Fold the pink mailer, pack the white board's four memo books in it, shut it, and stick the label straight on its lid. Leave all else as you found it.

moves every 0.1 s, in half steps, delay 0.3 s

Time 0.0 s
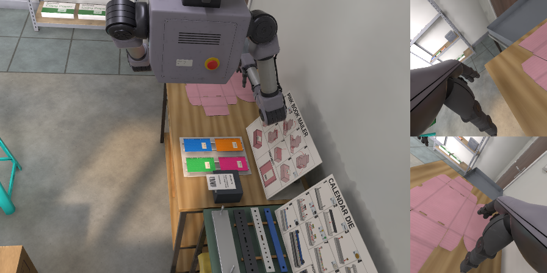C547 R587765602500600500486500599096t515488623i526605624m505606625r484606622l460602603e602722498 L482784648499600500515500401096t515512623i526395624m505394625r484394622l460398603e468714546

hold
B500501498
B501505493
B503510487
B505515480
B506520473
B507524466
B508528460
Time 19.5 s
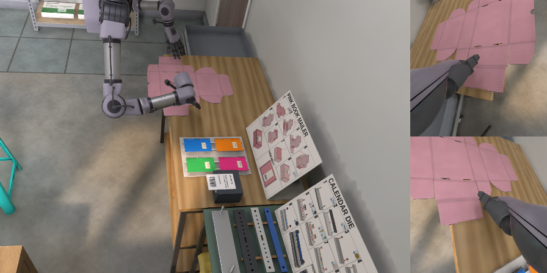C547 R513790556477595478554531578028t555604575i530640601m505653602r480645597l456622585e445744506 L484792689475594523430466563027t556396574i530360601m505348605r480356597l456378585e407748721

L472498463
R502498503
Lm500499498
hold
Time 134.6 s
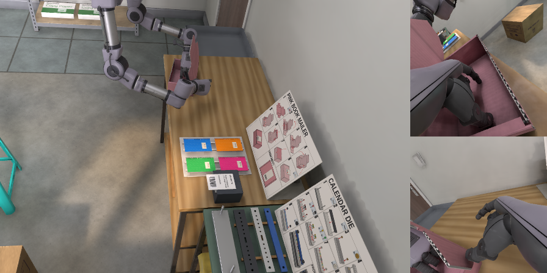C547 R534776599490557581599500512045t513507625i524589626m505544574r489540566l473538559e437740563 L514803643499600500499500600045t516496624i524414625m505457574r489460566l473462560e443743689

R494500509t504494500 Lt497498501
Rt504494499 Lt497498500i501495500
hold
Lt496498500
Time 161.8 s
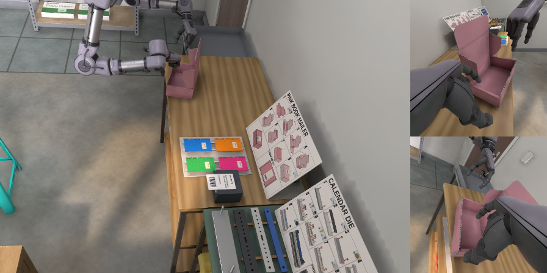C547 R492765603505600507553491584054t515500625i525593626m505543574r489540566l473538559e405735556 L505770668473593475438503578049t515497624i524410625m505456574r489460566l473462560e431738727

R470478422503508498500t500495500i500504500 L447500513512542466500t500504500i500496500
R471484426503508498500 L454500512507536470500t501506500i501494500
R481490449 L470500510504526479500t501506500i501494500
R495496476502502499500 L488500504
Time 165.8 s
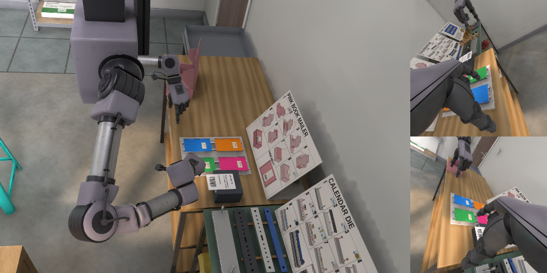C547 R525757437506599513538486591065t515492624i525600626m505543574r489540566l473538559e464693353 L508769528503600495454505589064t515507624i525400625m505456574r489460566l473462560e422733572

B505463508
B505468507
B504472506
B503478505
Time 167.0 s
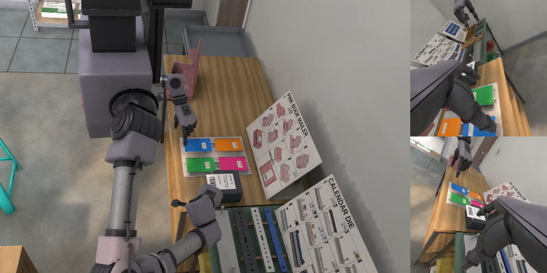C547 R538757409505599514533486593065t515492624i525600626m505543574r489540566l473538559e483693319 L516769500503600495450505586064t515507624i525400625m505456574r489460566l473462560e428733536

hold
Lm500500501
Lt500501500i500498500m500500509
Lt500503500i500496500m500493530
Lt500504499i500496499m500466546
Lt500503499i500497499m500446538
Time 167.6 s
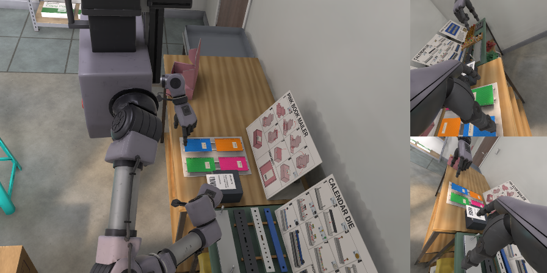C547 R538757409505599513533486593065t515492624i525600626m505543574r489540566l473538559e483693319 L516769499503600495450505586064t515507624i525400625m505456575r489460566l473462560e428733536

Lm500452517
Lm500470503
Lm500487500
hold
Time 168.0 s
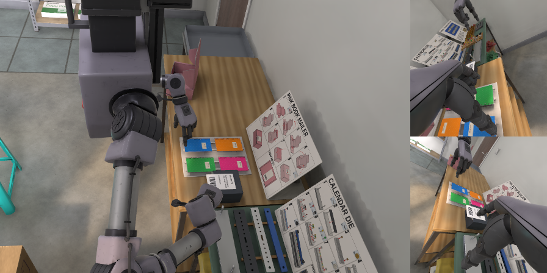C547 R538757409505599513533486593065t515492624i525600626m505543574r489540566l473538559e483693319 L516769499503600495450505586091t515511623i526397625m505414625r489460566l473462560e428733536

hold
L522518519501512502500i500499500
L544536537503524500500t500499500i500501500m500501499
L554542544503528500500i500501500
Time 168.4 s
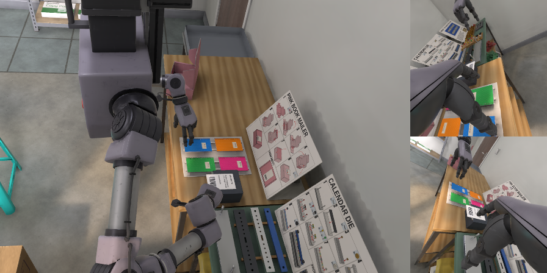C547 R538757409505599513533486593065t515492624i525600626m505543574r489540566l473538559e483693319 L516769499503600495450505586096t515512623i526396625m505394626r489460566l473462560e428733536

L550542542504528502500m500501500
L548542544504528502500i500499500
L551542544504526502500t500499501i500501501m500502501
L550542542504526499500t500500501i500501500m500501500
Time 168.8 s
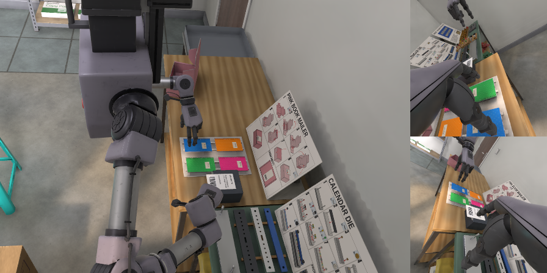C547 R538757409505599513533486593065t515492624i525600626m505543574r489540566l473538559e483693319 L523776506502600496462504592096t515511623i526397625m505395625r489460566l473462560e439736536

L545538539504526499500
L527522525503516500500i500499500
Lm500499500
L500502500
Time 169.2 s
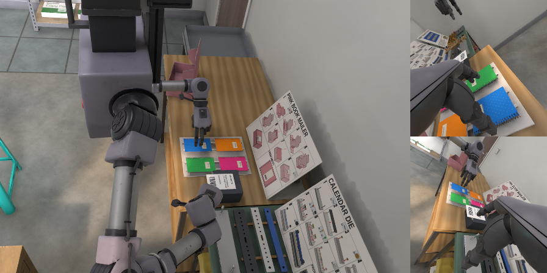C547 R538757409505599513533486593065t515492624i525600626m505543574r489540566l473538559e483693319 L535786516500600499485501599096t515511623i526397625m505397626r489460566l473462560e459738536

hold
L502504499
L498524497502498499500
L495548494500496500500t500499501i500501501m500501500
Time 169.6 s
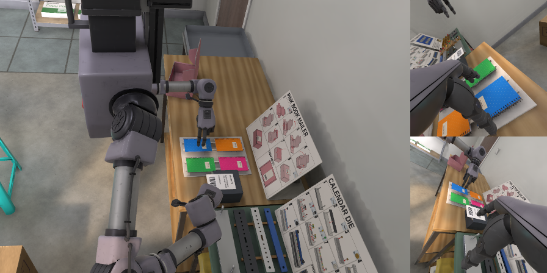C547 R538757409505599513533486593065t515492624i525600626m505543574r489540566l473538559e483693319 L538788519500600499489501599096t515511623i526396625m505396626r489460566l473462560e461738536

L495552494500496500500
L496546495t500498501
L499538498t500497501
L500530500t500492502i500501500m500503500r500500499l500500499
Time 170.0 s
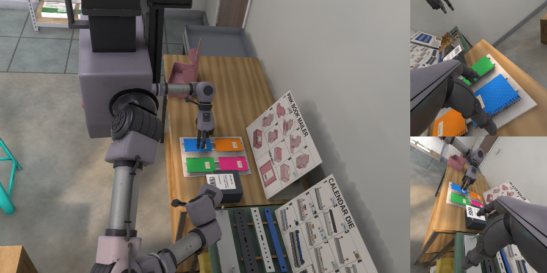C547 R538757409505599513533486593065t515492624i525600626m505543574r489540566l473538559e483693319 L537795518500600499487501599096t515509624i526397625m505396626r489460566l473462560e461739534

L500516500t499500500i500500499m500502500r500500501l500500499
Lt500498501r500500501
Lt500493501i500499500m500503500r500500498l500500498
Lt500490502i501500500m500504501l500500497
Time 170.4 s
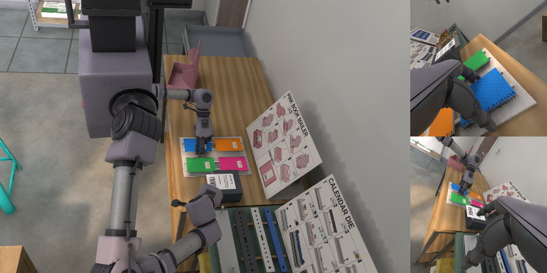C547 R538757409505599513533486593065t515492624i525600626m505543574r489540566l473538559e483693319 L537803517500600500487500599090t515504625i525401626m505398625r489460565l473462559e462740532

Lt500486502i500504501m500507501r500500497
Lt500488501m500506500r500500497l500500498
L500502500i500507501m500506500r500500497l500500498
Lr500500497l500500498
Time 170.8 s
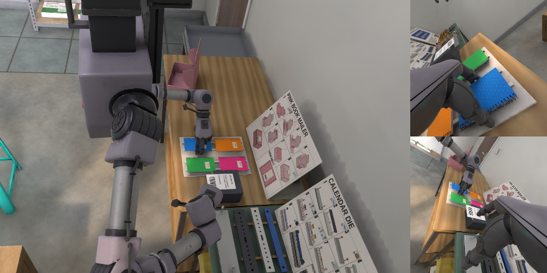C547 R538757409505599513533486593065t515492624i525600626m505543574r489540566l473538559e483693319 L537803517500600500487500599083t515499626i525402627m505401626r489460564l473462556e461740532

Lt501489500i500507501r500500497l500499498
Lm500506500l500499498
L500498500t501488500r500499497l500499498
L500478500i500507501m500507500
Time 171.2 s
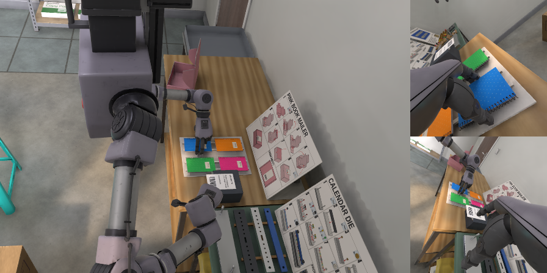C547 R538757409505599513533486593065t515492624i525600626m505543574r489540566l473538559e483693319 L537803517500600500487500599079t515497626i525403627m505403626r489460560l473462554e461740532

L500458500
L500452500t501487500i500508500r500498499l500499499
L498454501
L482460506
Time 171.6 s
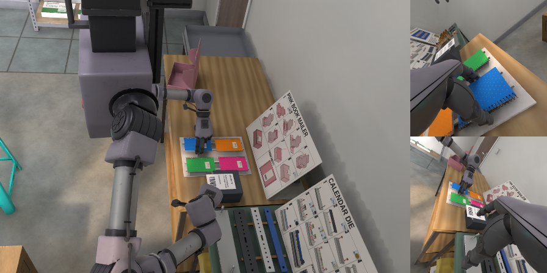C547 R538757409505599513533486593065t515492624i525600626m505543574r489540566l473538559e483693319 L537799517500600500487500599078t515497626i525404627m505404626r488459557l473461552e461740533

L460464510t502486500m500508500l500499500
L430466521498504501500
L408468528498506501500
L396470535t500485500i500508501
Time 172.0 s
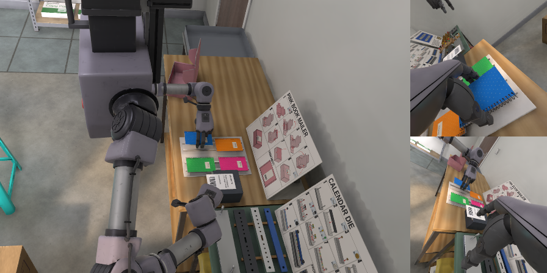C547 R538757409505599514533486593065t515492624i525600626m505543574r489540566l473538559e483693319 L535790518501600500487500599078t515497625i525405626m505404626r488457556l472460551e455738537

L394474536500504500500
L408482535500506500500
L425488537
L445494547498498501500
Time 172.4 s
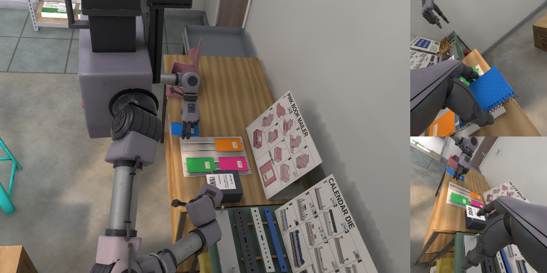C547 R538757409505599514533486593065t515492624i525600626m505543574r489540566l473538559e483693319 L514783524500600500490500599077t515497625i525405626m505404626r488457556l472460551e435727552

L456500564500494500500
L465502582500490500500
L470502599500486500500
L475500612500480500500
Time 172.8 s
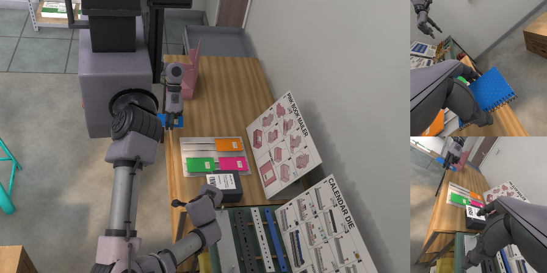C547 R538757409505599514533486593065t515492624i525600626m505543574r489540566l473538559e483693319 L499780534500600500491500600077t515497625i525405626m505404626r488457556l472460551e425709566

L481500620500476500500
L485502632501472502500
L490502631503470500500
L495502632502468499500
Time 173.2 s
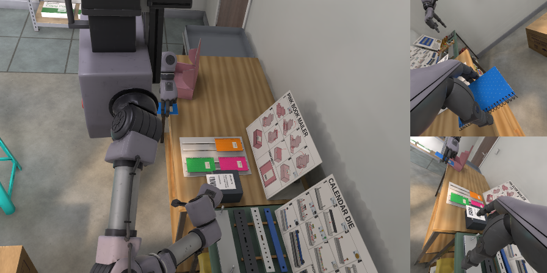C547 R538757409505599514533486593065t515492624i525600626m505543574r489540566l473538559e483693319 L492780556500600499478501598077t515497625i525405626m505404626r488457556l472460551e425689579

L500502631502466499500
L504502620500466500500
L509502611500466500500
L521502603501462502500
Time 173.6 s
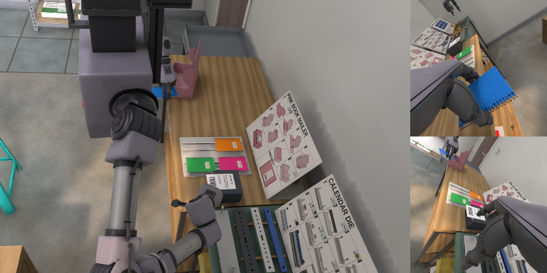C547 R538757409505599514533486593065t515492624i525600626m505543574r489540566l473538559e483693319 L491781585500600500456500590077t515497625i525405626m505404626r488457556l472460551e428685582

L530502593501460502500
L542504581500456500500
L551506570500450500500
L553508550500448500500t502485500
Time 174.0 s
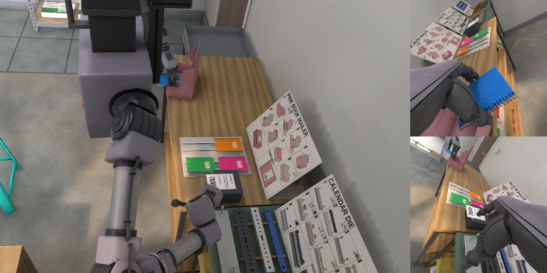C547 R538757409505599513533486593065t515492624i525600626m505543574r489540566l473538559e483693319 L493780610500600500434500575077t515497625i525405626m505404626r488457556l472460551e435697579

L555510536500446500500
L558514523500440500500
L560516512500442497500
L540512502500464497500
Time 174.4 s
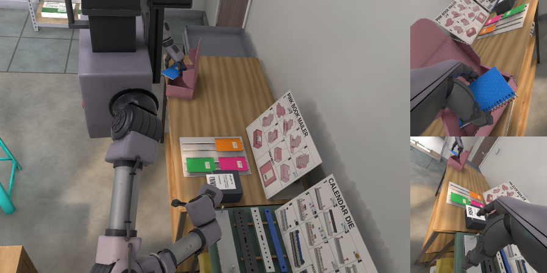C547 R538757409505599513533486593065t515492624i525600626m505543574r489540566l473538559e483693319 L503781624500600499411501545077t515497625i525405626m505404626r488457556l472460551e444703578

L518506497
hold
hold
hold
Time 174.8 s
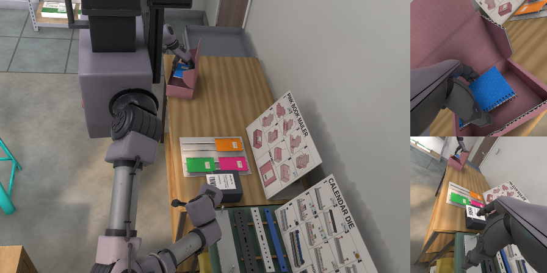C547 R538757409505599513533486593065t515492624i525600626m505543574r489540566l473538559e483693319 L512783627501600500401501514077t516497625i525405626m505404626r488457556l472460551e444705577

hold
L503500498
hold
hold
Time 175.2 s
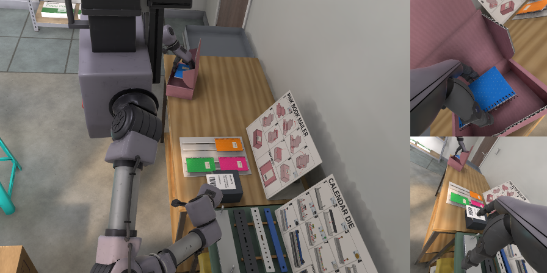C547 R538757409505599513533486593065t515492624i525600626m505543574r489540566l473538559e483693319 L513784627502600500401502513077t516497625i525405626m505404626r488457556l472460551e444705577

hold
L501536502
L503568500501500502500
L505572494t500485500i500508501m500507499
L502558499501500502500
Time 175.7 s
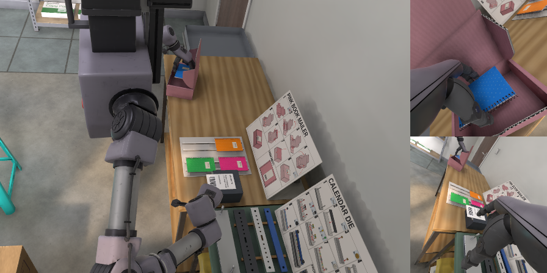C547 R538757409505599513533486593065t515492624i525600626m505543574r489540566l473538559e483693319 L513784627502600500401502514077t516497625i525405626m505404626r488457556l472460551e447707576

L500544503
L502530499
L502522499
L500516500500500503500t501489501i500506501m500506500
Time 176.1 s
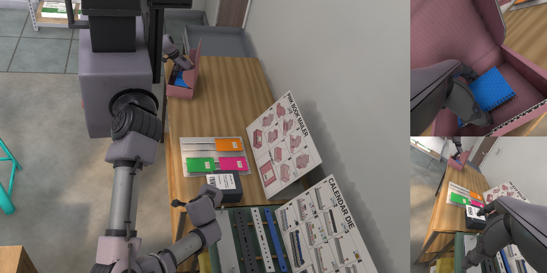C547 R538757409505599513533486593065t515492624i525600626m505543574r489540566l473538559e483693319 L513799627501600500401501513077t515497625i525405626m505404625r488457556l472460551e460714572

Lt500496500i500502500m500502500
Lt500501500i500499500m500499500
hold
Li500499500m500499500
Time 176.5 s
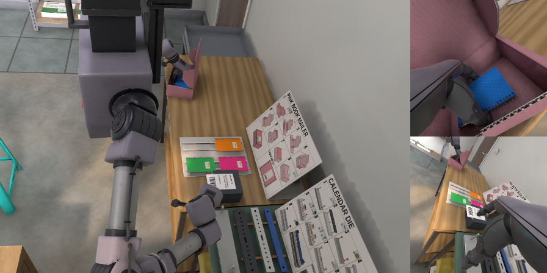C547 R538757409505599513533486593065t515492624i525600626m505543574r489540566l473538559e483693319 L514803626500600500401500513078t515497625i525405626m505404625r488457556l472460551e467714571

Lt500500501i500499500m500499500
Lt500502500i500498500m500497500
hold
hold
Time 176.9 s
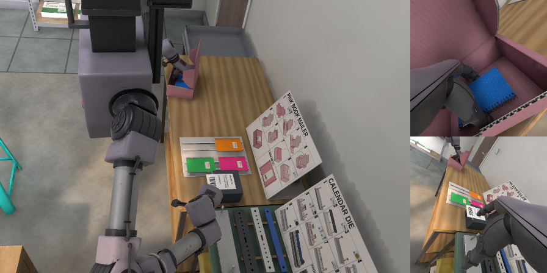C547 R538757409505599513533486593065t515492624i525600626m505543574r489540566l473538559e483693319 L514803626500600500401500513081t515499625i525403626m505403625r488457556l472460551e466714571

Li500501500m500498500
Li500502500
Li500502500m500499500
hold
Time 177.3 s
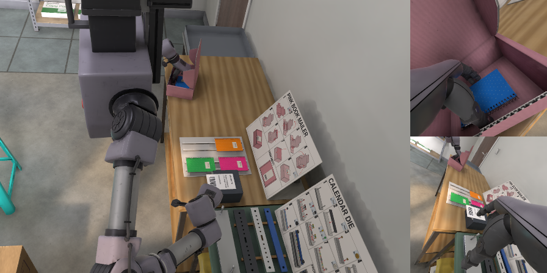C547 R538757409505599513533486593065t515492624i525600626m505543574r489540566l473538559e483693319 L514803627500600500401500513085t515501625i525403626m505400625r488457556l472460551e466714571

hold
hold
Lm500501500
L498500501
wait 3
L500470503
L500442503
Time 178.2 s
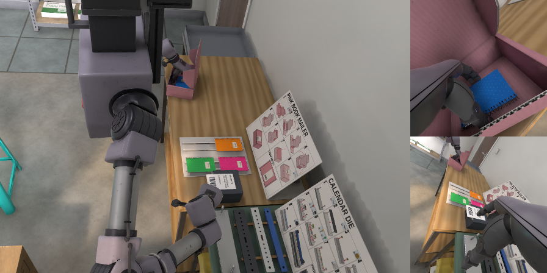C547 R538757409505599513533486593065t515492624i525600626m505543574r489540566l473538559e483693319 L513803627500600500401500513084t515501625i525403626m505400625r488457556l472460551e467714571

L496434501t500501500r500501502l500501501
L500436497t500503500i500499500r500501505l500501504
L499444496499504498500r500503506l500501504
L486458495499514498500i500499500m500501500r500502506l500501505
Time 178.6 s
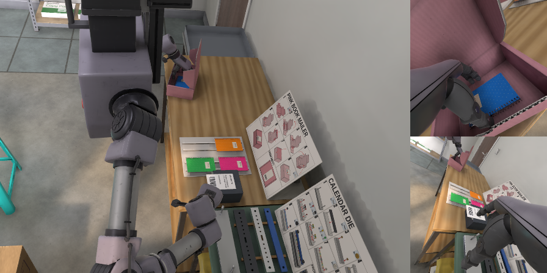C547 R538757409505599514533486593065t515492624i525600626m505543574r489540566l473538559e483693319 L513793627499600500401499513084t515501625i525403626m505401625r488457556l472460551e453711574

L473468491499526498500t501501500r500501504l500501504
L459476486499538498500r500500503l500501503
L454480482500546500500t500501500i500499500r500500502l500501502
L454484480500548500500
